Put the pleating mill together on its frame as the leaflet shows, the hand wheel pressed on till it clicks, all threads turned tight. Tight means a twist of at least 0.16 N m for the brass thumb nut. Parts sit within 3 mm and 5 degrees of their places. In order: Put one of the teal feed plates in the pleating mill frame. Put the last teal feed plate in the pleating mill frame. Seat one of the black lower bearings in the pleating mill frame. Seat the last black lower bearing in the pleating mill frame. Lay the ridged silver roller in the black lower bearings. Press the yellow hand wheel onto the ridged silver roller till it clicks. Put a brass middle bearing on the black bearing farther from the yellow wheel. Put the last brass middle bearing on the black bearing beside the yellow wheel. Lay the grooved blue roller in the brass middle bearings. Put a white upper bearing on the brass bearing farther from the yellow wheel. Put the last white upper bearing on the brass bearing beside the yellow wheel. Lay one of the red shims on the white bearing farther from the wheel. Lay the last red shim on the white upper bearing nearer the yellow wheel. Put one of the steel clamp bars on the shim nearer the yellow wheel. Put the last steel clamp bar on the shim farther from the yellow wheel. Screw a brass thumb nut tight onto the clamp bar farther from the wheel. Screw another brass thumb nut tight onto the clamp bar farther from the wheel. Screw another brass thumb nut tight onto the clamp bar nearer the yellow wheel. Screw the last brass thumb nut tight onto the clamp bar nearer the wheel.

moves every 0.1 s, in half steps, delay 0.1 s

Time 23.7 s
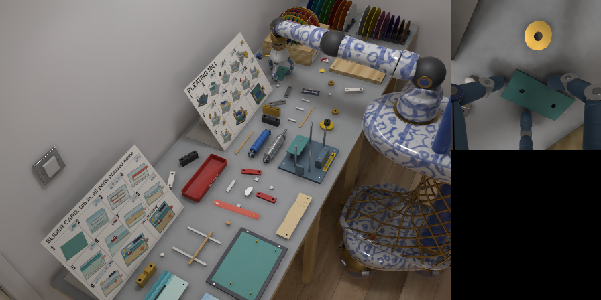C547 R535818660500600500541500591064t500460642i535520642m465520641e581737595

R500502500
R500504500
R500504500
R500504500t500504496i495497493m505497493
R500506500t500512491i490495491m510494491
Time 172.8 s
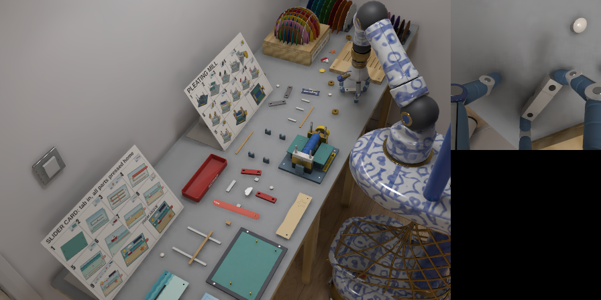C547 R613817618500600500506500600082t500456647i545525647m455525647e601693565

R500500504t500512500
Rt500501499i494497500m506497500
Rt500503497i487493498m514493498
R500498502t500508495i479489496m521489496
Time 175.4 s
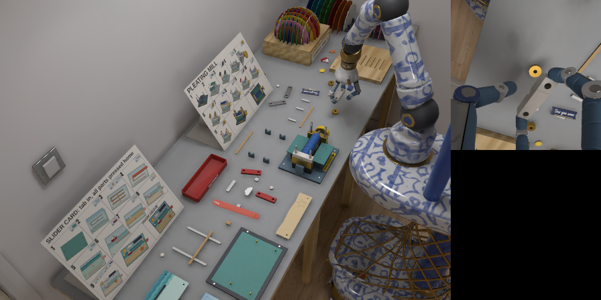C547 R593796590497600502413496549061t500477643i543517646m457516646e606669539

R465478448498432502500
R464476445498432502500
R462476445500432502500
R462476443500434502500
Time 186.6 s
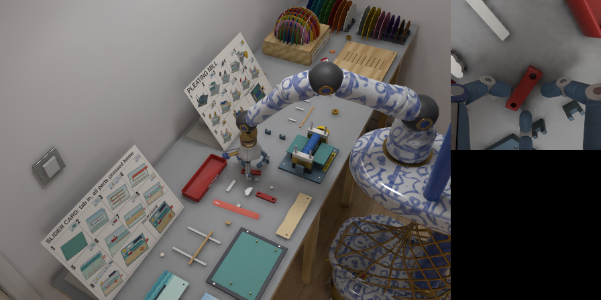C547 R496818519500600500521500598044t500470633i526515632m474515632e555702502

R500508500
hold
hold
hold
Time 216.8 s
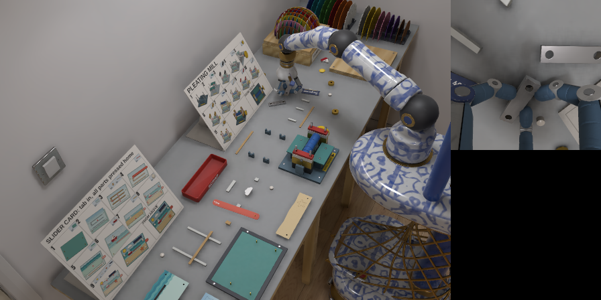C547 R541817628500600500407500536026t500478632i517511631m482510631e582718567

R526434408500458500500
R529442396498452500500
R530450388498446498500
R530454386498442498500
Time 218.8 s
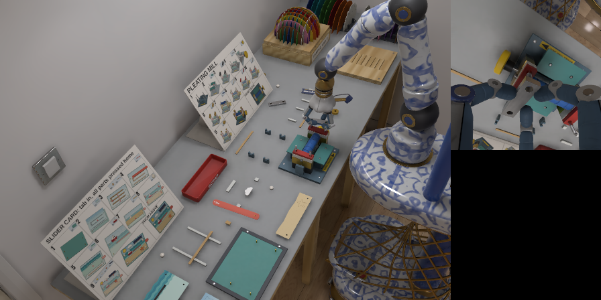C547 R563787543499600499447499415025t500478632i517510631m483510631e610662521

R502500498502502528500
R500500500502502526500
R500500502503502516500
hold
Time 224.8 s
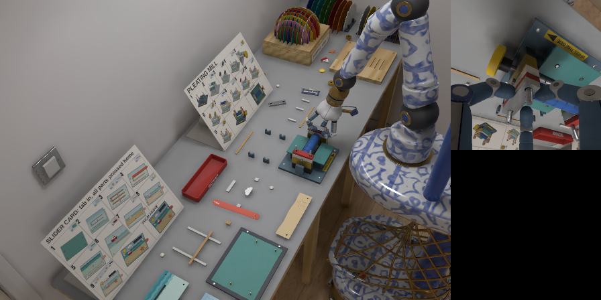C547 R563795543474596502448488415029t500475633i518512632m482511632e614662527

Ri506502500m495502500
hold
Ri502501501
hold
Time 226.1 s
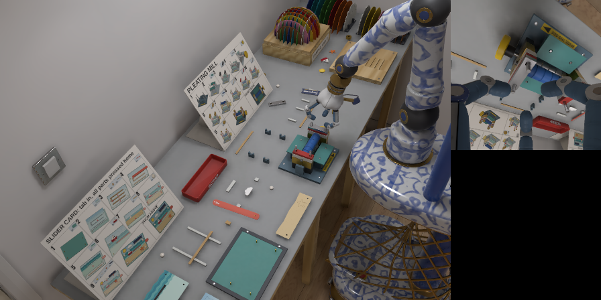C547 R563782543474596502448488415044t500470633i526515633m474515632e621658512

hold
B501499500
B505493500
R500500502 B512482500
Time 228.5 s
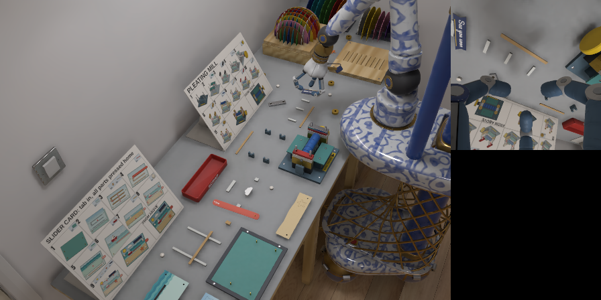C547 R556785591477597500456489411044t500470633i526515633m474515632e617660563

R415552566505452482500
R417558567507448480500
R422564561509448483500
R428570553509454485500
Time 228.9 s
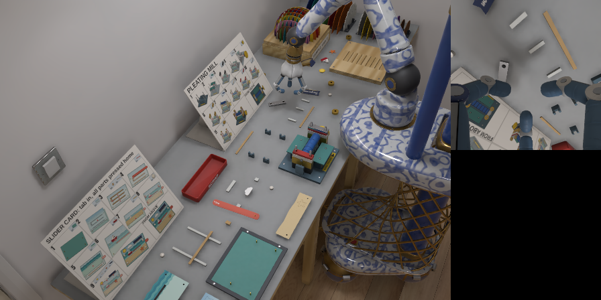C547 R539797605492600496490495401044t500470633i526515633m474515632e600674586

R449568537509466491500
R471556520506476494500
R489532509
hold
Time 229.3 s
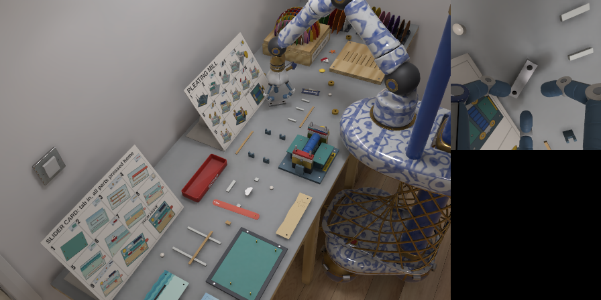C547 R530810612501600499513499401044t500470633i526515633m474515632e585689595

hold
hold
R500514500502500500500
R498532500
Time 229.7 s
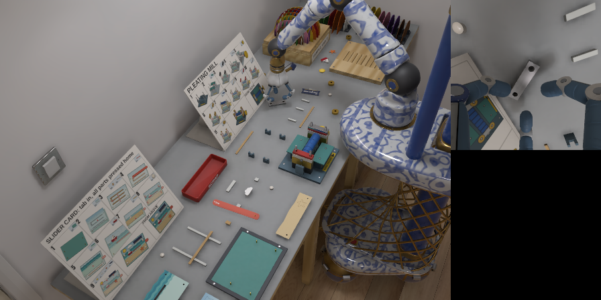C547 R529811612500600500513500401044t500470633i526515633m474515632e585690595

R498540500
R500538500
R502530500
R500520500
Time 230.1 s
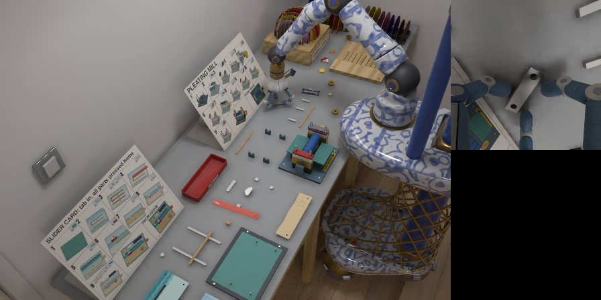C547 R529819612500600500513500401044t500470633i526515633m474515632e581695596

R500510500
hold
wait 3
R500500500
R500502500
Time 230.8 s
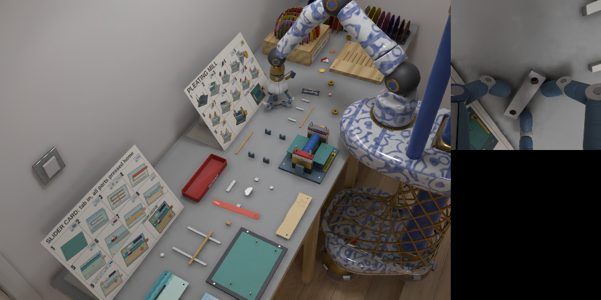C547 R529821612500600500513500401044t500470633i526515633m474515632e580696597

Rt500504500i497499500m502499500
R500502500t500510500i493496500m507496500
R500504500t500513500i490494500m510494500
Rt500507500i493496500m507495500
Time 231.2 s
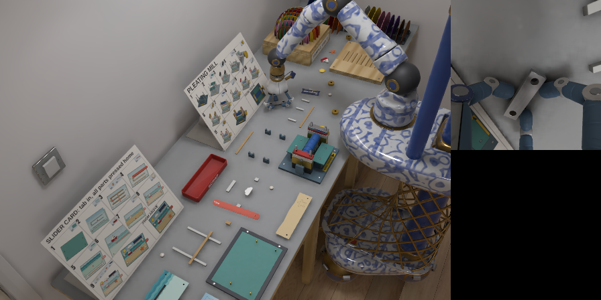C547 R529821612500600500513500401033t500477633i522513633m478513632e580697597

Rt500498499i499499499m501499499
R500502498t500499497i499498497m501498497
Rt500500498
Rt500504499i497497499m502497499
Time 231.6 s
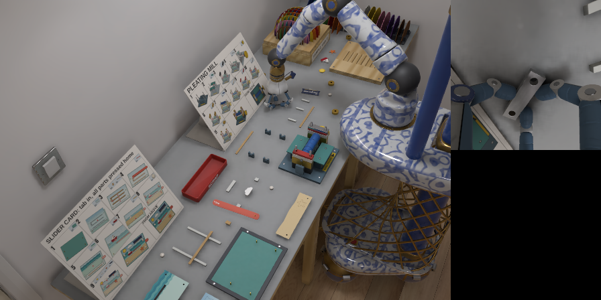C547 R529821612500600500513500401028t500477632i518511631m482511631e580697597

Ri498498500
hold
hold
R502494500i499497499
R502486498
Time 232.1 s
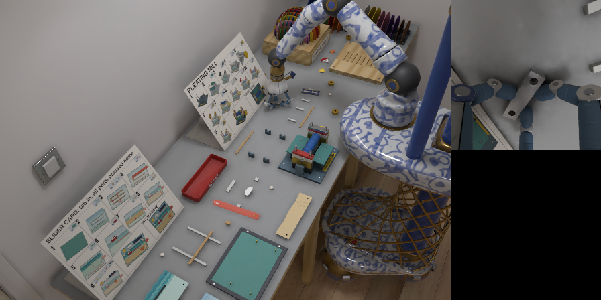C547 R529821612500600500513500401026t500478632i518511632m482511631e580697597

R500474494500502500500
R503464482500504500500
R509452449500508500500
R516442413500514500500
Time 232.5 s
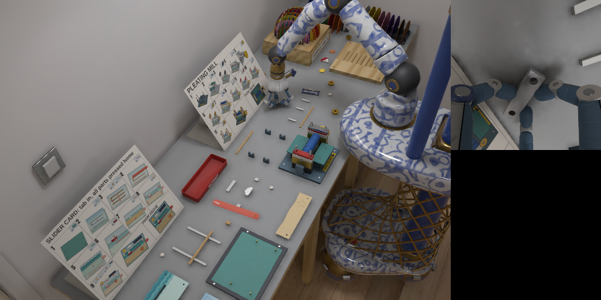C547 R529816610500600501511501401026t500478632i518510632m482511632e582693595

R517440389500520500500
R520444381498524498500
R520446379498526498500
R520448377498528498500t500504498i500497499m500497499
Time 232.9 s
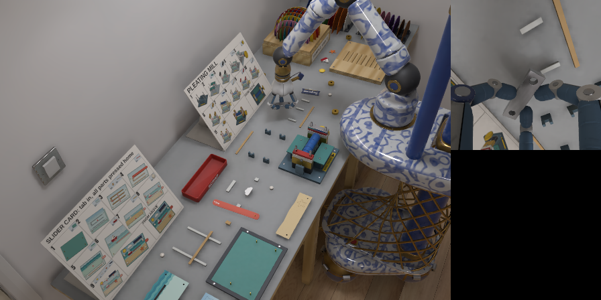C547 R533804589499600501498501400026t500478632i518510632m482511632e585679580

R520450377498530498500
R518452377498530498500
R518456375498530500500
R521458373498528500500
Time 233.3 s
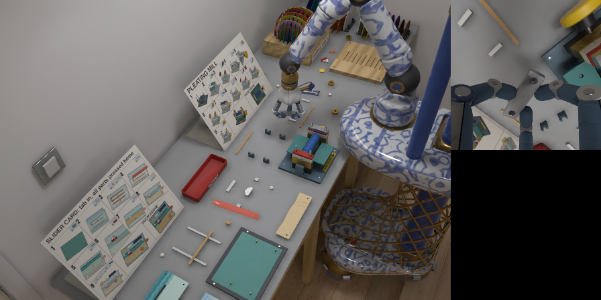C547 R537794563500600501476501403026t500478632i518510632m482511632e590669563

R521460373498526498500
R521464373498526498500
R518474375498524500500
R518486381498520500500
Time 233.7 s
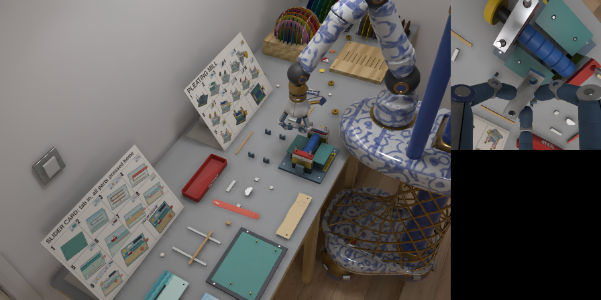C547 R541785535500600501457500410026t500478632i518510632m482511632e596664550

R514508413498514498500
R507524448498508498500
R501520478
hold
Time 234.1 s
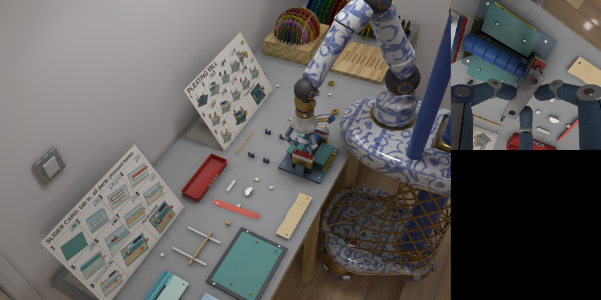C547 R543785517500600501448500415026t500478632i518510632m482511632e593665543

hold
hold
R500500498
R500504496
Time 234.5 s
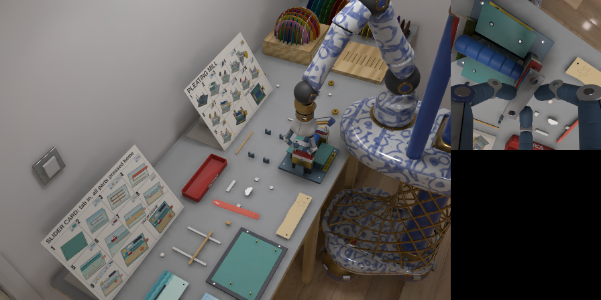C547 R543787516500600500447500415026t500478632i518510632m482511632e592665543

R498506496500502502500
R496508496
R498508496
R500510498
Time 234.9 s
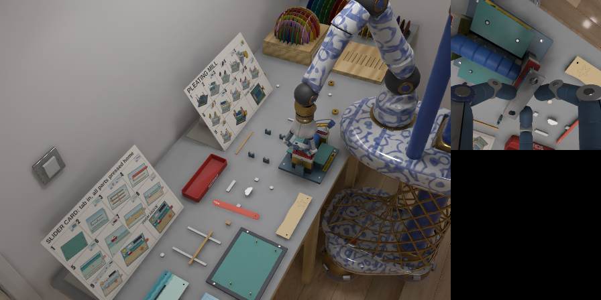C547 R543789515499600500447499415026t500478632i518510632m482511632e591666542

R500510500
R500510500
R500510500
R500510500
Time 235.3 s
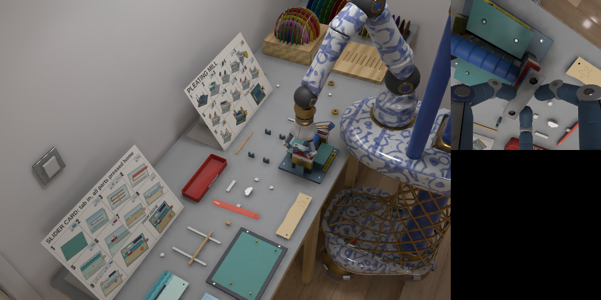C547 R543791514499600500447499415026t500478632i518510632m482511632e589667542

R500510500
R502510500
R500510500
R500510500
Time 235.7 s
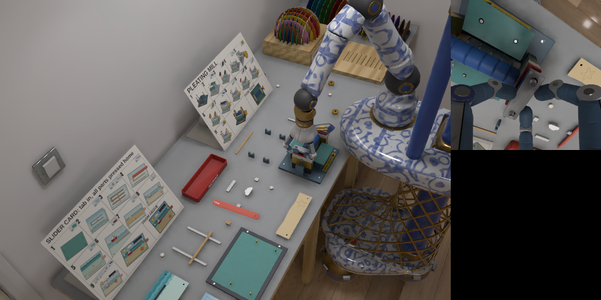C547 R543793514499600500447499415026t500478632i518510632m482511632e588668542

R500510500
R500498500
hold
hold
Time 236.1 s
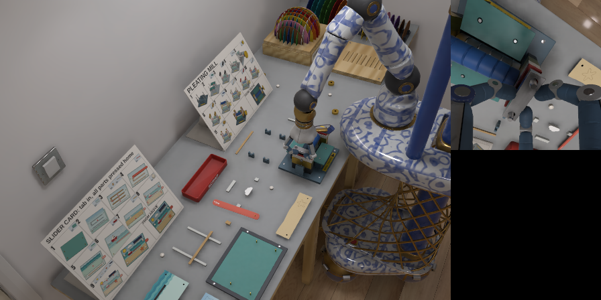C547 R543794514499600500447499415026t500478632i518510631m482510631e587668541

hold
hold
hold
R502498502
R502500504
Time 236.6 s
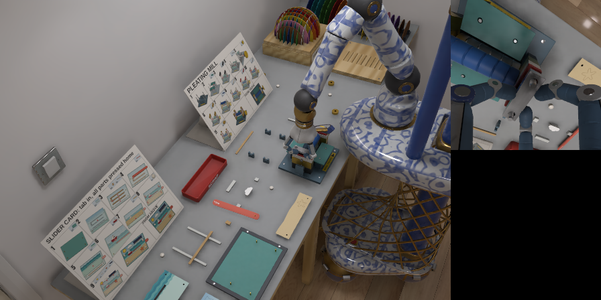C547 R543794514499600500447499415026t500478632i518510631m482510631e587668541

hold
R500500502
R498500502
R498500500
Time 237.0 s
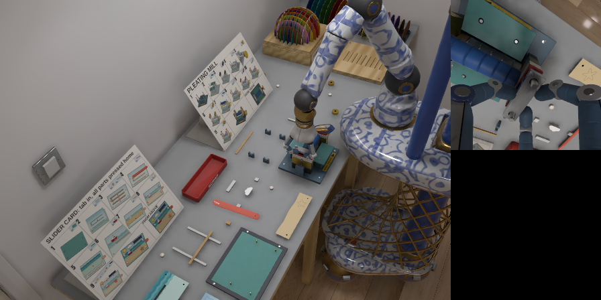C547 R543794515499600500447499415026t500478632i518510631m482510631e587668542

R498500498
R500500496
hold
R502502498
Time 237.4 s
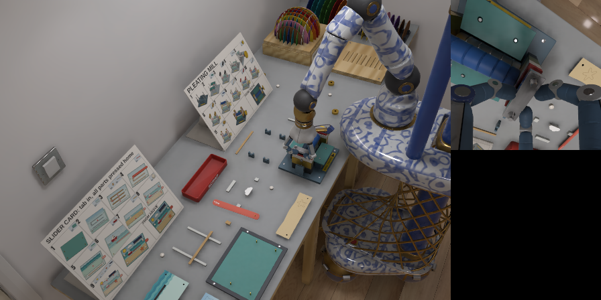C547 R543794515499600500447500415026t500478632i518510631m482510631e587668541

R504502498
R504500500
R502500502
hold
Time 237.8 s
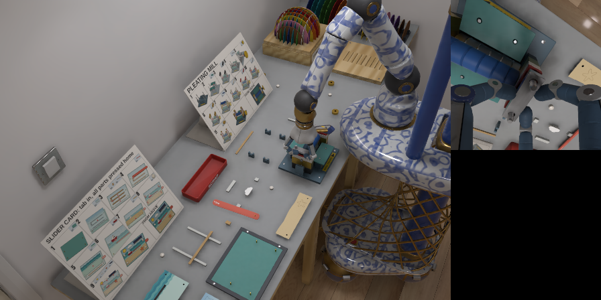C547 R543795514499600500447499415026t500478632i518510631m482510631e587668541

R500500500
hold
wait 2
R500502500502500498500
R500506500
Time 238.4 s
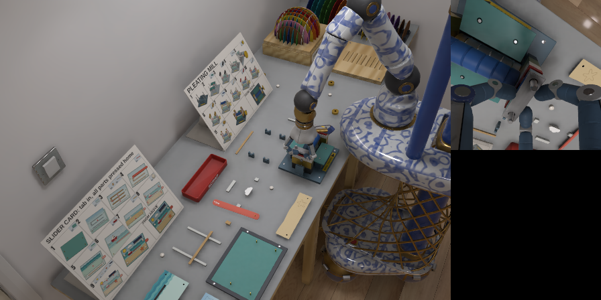C547 R543795514499600500447499415026t500478632i518510631m482510631e586668541

R500508500502500498500
R500506500502498498500
R500504500
hold
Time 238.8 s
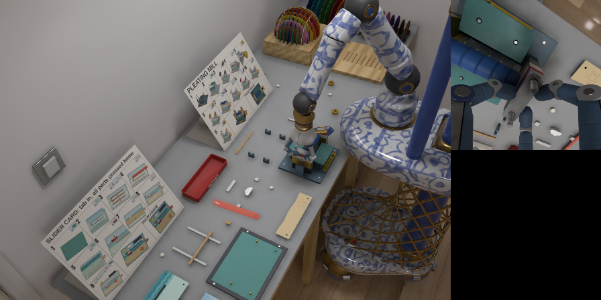C547 R543797514501600501447502415026t500478632i518510631m482510631e584669540

hold
Rt500503498i500498500m500498500
Rt500501500i500499500m500499500
Rt500499500i501500500m499500500
Rt500498500i502501500m498501500
Rt500498500
Rt500498500i503501500m497501500
Rt500495500i505503500m495503500
Ri505503501m495503501
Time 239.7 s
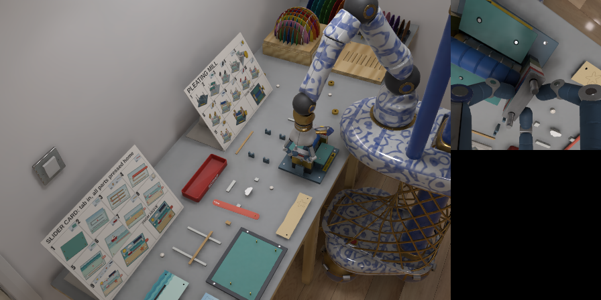C547 R543797515501600502447502415031t500475632i520511632m480512631e584670540

hold
hold
hold
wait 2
R500484500
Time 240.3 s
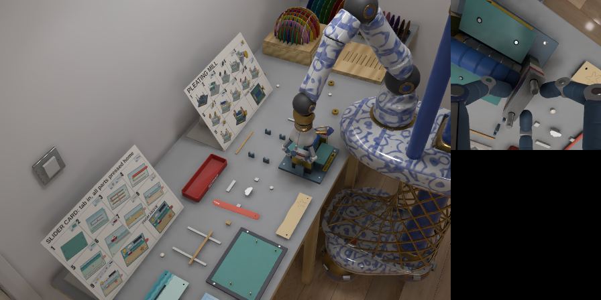C547 R543797515501600502447502415041t500471632i524514632m475514632e584670540

R500466500
R500458500
R500462500i501500500
R500478500
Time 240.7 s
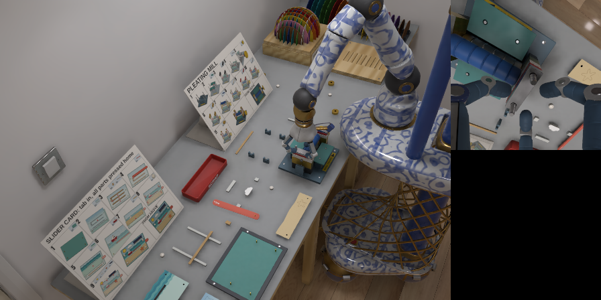C547 R543791514501600502447502415041t500471632i524514632m475514632e588667541

R500492500
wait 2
Rm499500501
Rt500494506i505503506m494503506
Rt500481513i519512514m480511514
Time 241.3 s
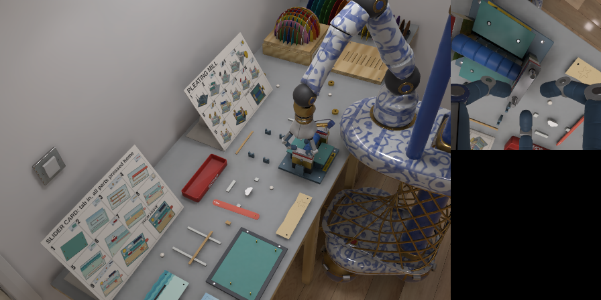C547 R543788514501600502447502415042t500471632i525514632m475514633e591666542

Rt500460514i531518514m469518514
Rt500458508i535520508m465520508
Rt500469501i525514501m475515501
Rt500485498i515509498m485509498
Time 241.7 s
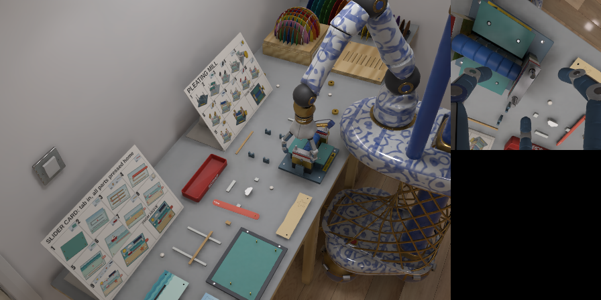C547 R543788514501600502447502415115t500433649i556532649m444532649e590666542

hold
hold
R500478504500502500500t500504500i498499500m502499500
R503458512t500510500i493496500m507496500
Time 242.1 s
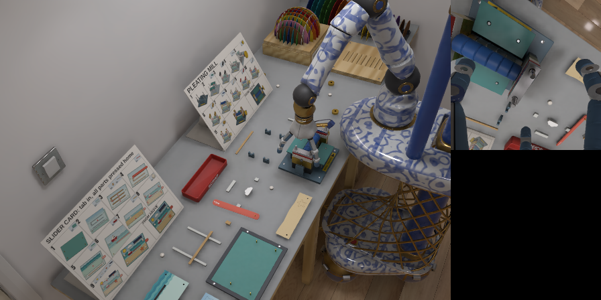C547 R543788514501600502447502415142t500418647i570540647m430540647e590666542

R517456545500506500500t500512500i490494500m510495500
R533466580500512500500t500510499i491495499m509495499
R541478605500516500500t500507499i491495499m508495499
R545488613500516498500t500505500i490494500m509495500
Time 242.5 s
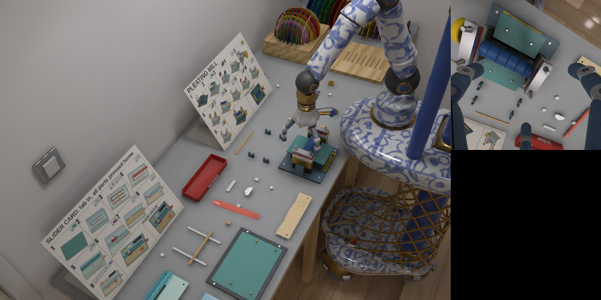C547 R547780524501600501443501418123t500431647i560535647m440535647e602661544

R544496615500518498500t500505500i489494500m510494500
R546502615502520500500t500506500i489494500m510494500
R546504615502522500500t500508500i490494500m510494500
R546506615502522498500t500508500i490494500m510494500
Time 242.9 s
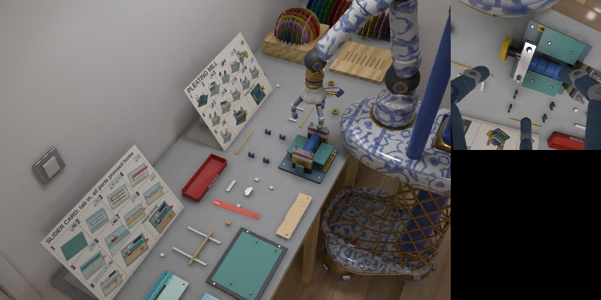C547 R555778545501600500434501425102t500437647i549528647m450529647e614658547

R544510617500524498500t500508500i490494500m510494500
R544512617500524498500t500508500i490494500m510494500
R546514615502524500500t500509500i490494500m511494500
R544518615504524500500t500510500i490494500m511494500
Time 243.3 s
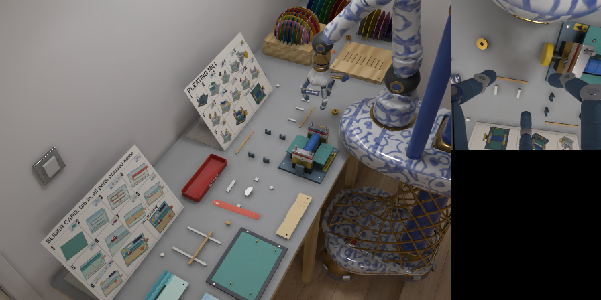C547 R566780573501600499421500438074t500448647i535521647m463521647e616658551

R544520615502524498500t500512500i496497500m509495500
R544522617502524498500t500512500i496497500m505497500
R544526615502524500500t500512500i497498500m503498500
R544530615502522500500t500503499i494497498m506496498
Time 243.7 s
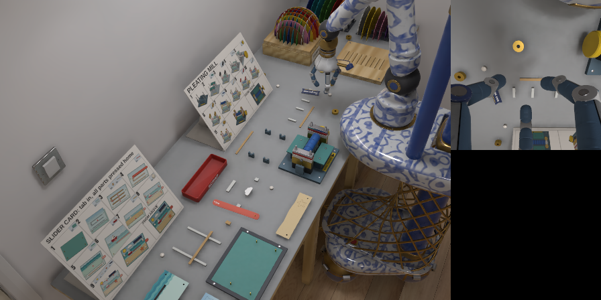C547 R576784598500600499412500453050t500463647i527515647m474515647e613660560

R545536613502520498500t500513496i480489492m519489492
R543542611502520498500t500504500i500500501m499500500
R541550607504518500500t500509498i493496497m507496497
R537560599504516500500t500498502i509505504m490506504
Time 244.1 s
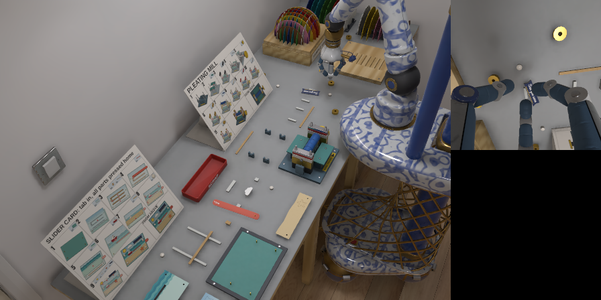C547 R586792622500600499405500467024t500474645i515509643m485508643e609666577

R527564572502514500500
R517560543502510500500
R507538520
R502514506t500499500i501501500
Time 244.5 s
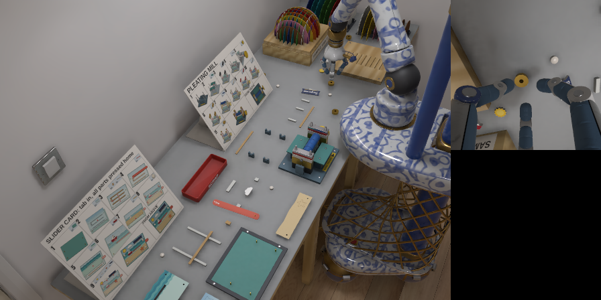C547 R592805637500600499403500477038t500473646i523513647m477513647e607676593

hold
hold
R500516504
R499532508
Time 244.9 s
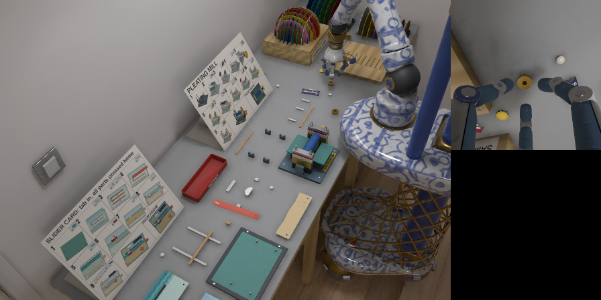C547 R592806638500600500403500477040t500472646i524514647m476514647e607677594

R497540508
R500540502
R500532500
R500522500
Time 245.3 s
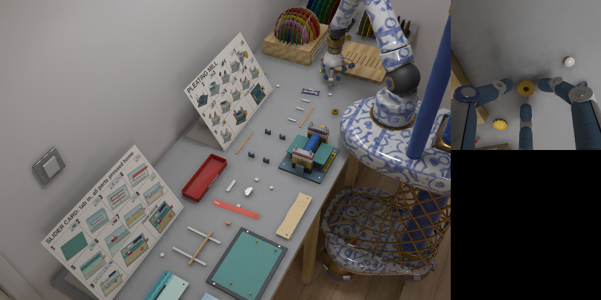C547 R592814639500600500403500477040t500472646i524514647m476514647e605682599

R500510500
hold
hold
hold
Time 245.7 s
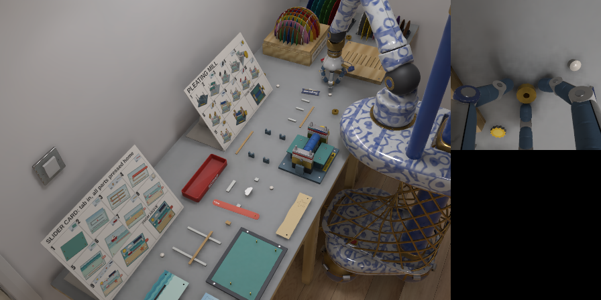C547 R592817639500600500403500477040t500472646i524514647m476514647e604684601

Rt500505500i495497500m505497500
Rt500510500
Rt500505500i495497500m505497500
Rt500505500i495497500m505497500
Ri497498499m503498499
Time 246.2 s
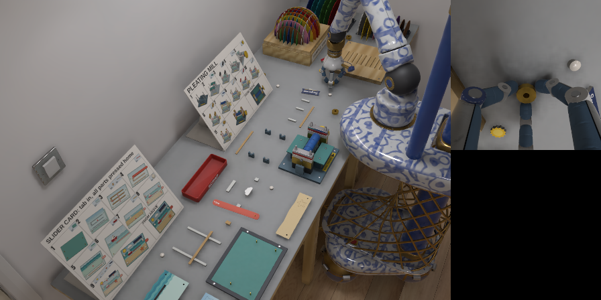C547 R592817639500600500403500477028t500479647i519511647m480511647e604684601

Rt500506498i493496497m507496497
Rt500509496i489494494m511494494
Rt500509496i488493494m512493494
hold
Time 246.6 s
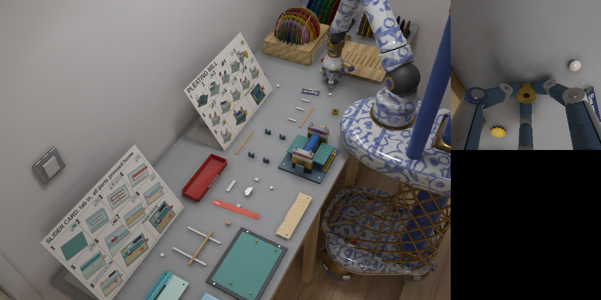C547 R592817639500600500403500477022t500482646i517510646m483510646e604684601

hold
R496480502500498500500t500509496i488493494
R486460499500492500500
R461446479500476500500m512494494
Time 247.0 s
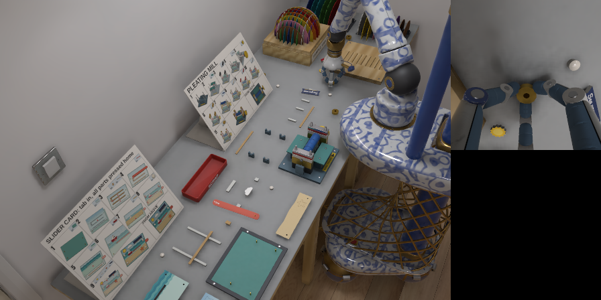C547 R592816639500600500403500477022t500482646i517510646m483509646e605683600

R439442454500460500500i487493493
R435444425500446500500
R440448408500438500500
R446454402500436500500
